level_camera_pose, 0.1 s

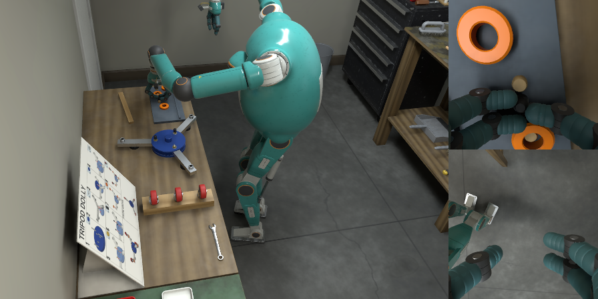R -2 977 2021, 0 100 0, -35 0 94, 40, tips 0 -29 145, 12 28 146, -12 28 146. L -246 1170 1678, 0 100 0, -100 0 2, 2, tips 0 11 129, 12 -13 131, -12 -4 129. Base. Camera 1187, 3 66 75, 100 -5 0
R500744755500600500465500594040t500500500i500500500m500500500 L439793669500600500400500502002t500500500i500500500m500500500 B500500500

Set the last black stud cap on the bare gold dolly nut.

R499744755500600500465500594039m500501500 L439793669500600500400500502000t500498499i500504498
